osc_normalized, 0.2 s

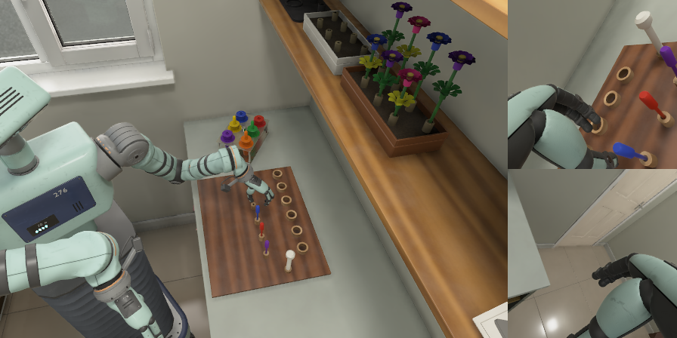R 482 38 363, 0 0 -100, 100 0 0, 81, tips 13 -10 103, 18 89 104, 3 90 105. L 275 531 145, -1 0 -100, -79 -62 0, 36, tips 12 -15 105, 18 -64 105, 3 -64 105. Base. Camera 801 37 1096, -50 45 -74, 66 75 1

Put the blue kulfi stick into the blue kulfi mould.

[-0.002, 0.000, 0.001, 0.000, 0.000, 0.000, -1.00, 0.000, 0.000, 0.000, 0.000, 0.000, 0.000, 0.000, 0.000, 0.000, 0.008, -0.003, -0.038, 0.003, -0.011, -0.008, 0.10, 0.000, 0.000, 0.000, 0.000, 0.000, 0.000, 0.000, 0.000, 0.000, 0.000, 0.000, 0.000]
